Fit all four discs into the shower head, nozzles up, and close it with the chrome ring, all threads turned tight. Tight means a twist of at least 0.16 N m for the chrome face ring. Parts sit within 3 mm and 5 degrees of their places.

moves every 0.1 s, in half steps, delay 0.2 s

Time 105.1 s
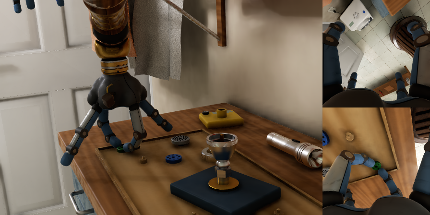C515 R472588487500600500433500575020t500481664i646500658m500521664r357500660e470484389 L398505577507600498546495411195t500610679i610500679m500390679r390500679e441435487

Rt500503498m500495497r503500502
R498490498i494500505r502500502
R500476496i493500505
R505462490500498496500
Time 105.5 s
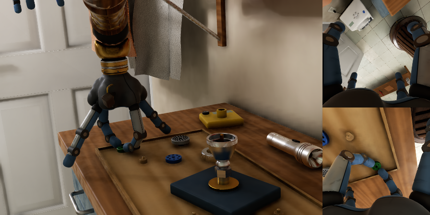C515 R472588487500600500433500575020t500481663i640500663m500520663r363500666e470484389 L398505577507600498546495411195t500610679i610500679m500390679r390500679e441435487

R511452481502498494500i495500503r499500499
R520444466505498488500e502458452
R531442454509498481500
R540446441510496477500
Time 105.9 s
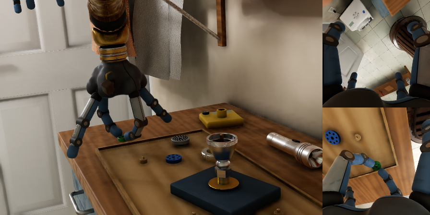C515 R474579484503600501433501574020t500481663i633500667m500520663r364500666e471479385 L398505577507600498546495411195t500610679i610500679m500390679r390500679e441435487

R545450432510494475500
R549456428510494475500e481462409
R553462426508494477500e477462411
R556466422503494486500
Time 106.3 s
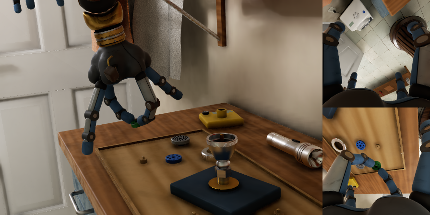C515 R484568471521597509431508572020t500481663i632500668m500520663r366500667e469470368 L398505577507600498546495411195t500610679i610500679m500390679r390500679e441435487

R558470421500494494500
R558472421496494502500
R560474421493494511500e479464455
R561476425489494519500
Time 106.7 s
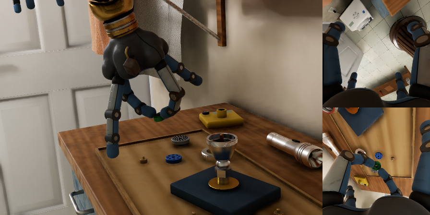C515 R497561454529595513428512568020t500481663i632500668m500520663r366500667e464462349 L398504577507600498546495411195t500610679i610500679m500390679r390500679e441435487

R561478427486496523500
R557484432486496525500
R553488434488496525500
R546492442491498519500e507504514
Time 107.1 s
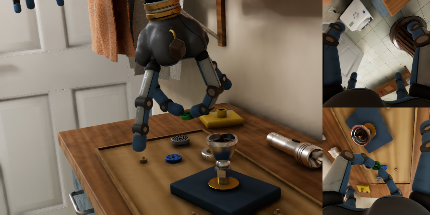C515 R510556437514599506424507565020t500481663i632500668m500520663r366500667e460455342 L398504577507600498546495411195t500610679i610500679m500390679r390500679e441435487

R538496451493500513500
R525502464
R516506479
R507504489498500500500
